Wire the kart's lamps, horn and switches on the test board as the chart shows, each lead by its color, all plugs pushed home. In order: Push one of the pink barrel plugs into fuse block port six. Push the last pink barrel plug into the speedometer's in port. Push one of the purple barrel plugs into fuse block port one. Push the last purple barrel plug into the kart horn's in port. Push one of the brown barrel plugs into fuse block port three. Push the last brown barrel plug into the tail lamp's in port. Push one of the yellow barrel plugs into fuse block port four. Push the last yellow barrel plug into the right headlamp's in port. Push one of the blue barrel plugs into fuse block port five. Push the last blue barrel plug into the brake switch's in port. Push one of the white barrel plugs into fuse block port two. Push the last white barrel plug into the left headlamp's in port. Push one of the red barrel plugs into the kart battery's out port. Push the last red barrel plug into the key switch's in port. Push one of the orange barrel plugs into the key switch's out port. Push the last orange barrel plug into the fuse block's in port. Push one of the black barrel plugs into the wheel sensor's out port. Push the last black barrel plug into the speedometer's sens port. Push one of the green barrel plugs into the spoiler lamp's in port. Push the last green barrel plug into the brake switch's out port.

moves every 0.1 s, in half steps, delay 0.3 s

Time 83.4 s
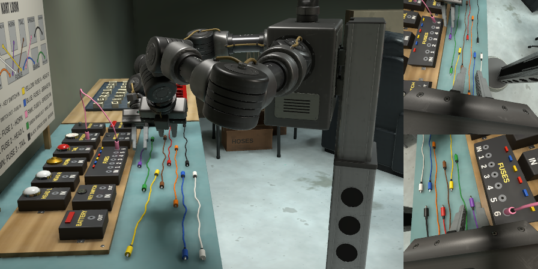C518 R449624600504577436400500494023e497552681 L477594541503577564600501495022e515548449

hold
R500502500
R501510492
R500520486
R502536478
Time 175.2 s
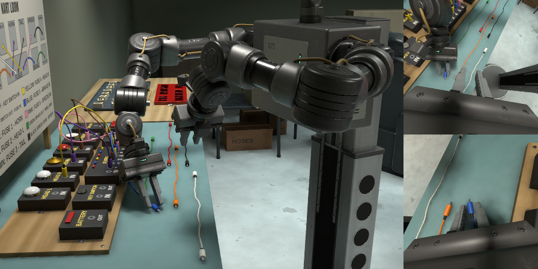C518 R469635518534577446415500447023e454551612 L491594527477576560593500536022e552547444

hold
hold
hold
hold
hold
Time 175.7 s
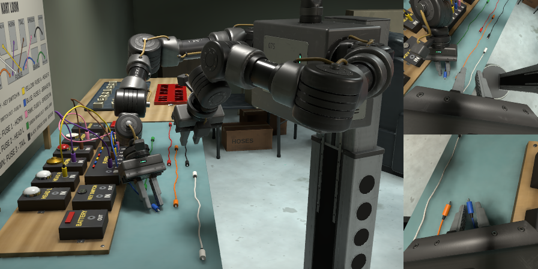C518 R469635518534577446415500447012e454551612 L491594527477576560593500536022e553547444

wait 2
R504486501500498502500
R510472502497496504500
R517446507495494507500
R520428515492490509500
R512420537487482518500
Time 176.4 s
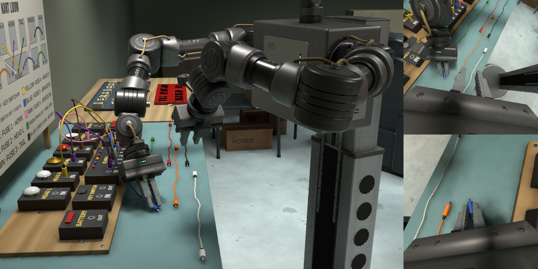C518 R469634518534577446416500446012e454549613 L491594527477576560593500536022e553547444

R502430559482476525500e483436574
R490444585476472536500e484438597
R481456600473470542500
R476462609474470548500
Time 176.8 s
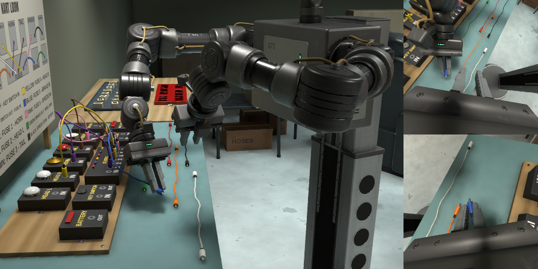C518 R472622521532577444420491441012e452542618 L491594527477576560593500536022e553547444

R473464611477474551500
R473462613481478556500e509462627
R473462611484480556500e515480630
R471462611490484559500e520494633
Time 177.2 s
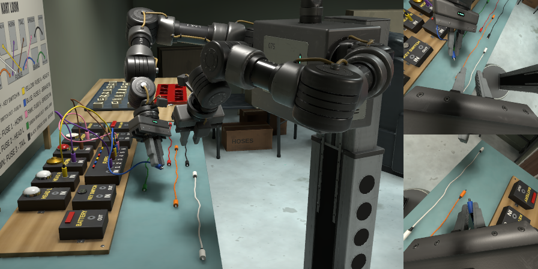C518 R469612542521574436442457431012e450530645 L491594527477576560593500536022e553547444

R469466612494490562500e529498631
R466474616500494563500e537492620
R466480616506496562500e540506612
R464490616513492555500e544524613
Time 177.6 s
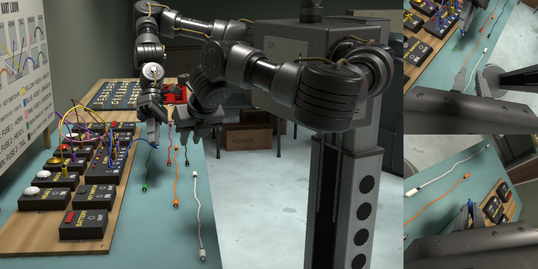C518 R463605563501572431472433431012e454527671 L491594527477576560593500536022e553547444

R464500618518488548500e552530614
R463506622520484538500e564526612
R463506624523482532500
R465508622526484527500
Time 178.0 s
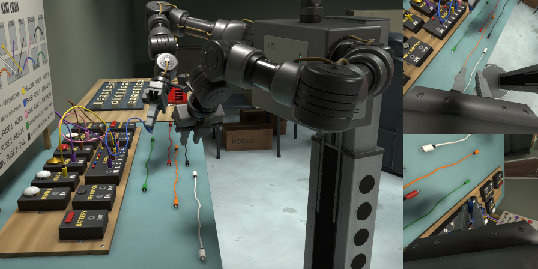C518 R457601586476570433503432427012e463531693 L491594527477576560593500536022e553547444

R465508622530488527500
R465510622534492526500
R460510617538496527500
R447518599540506529500
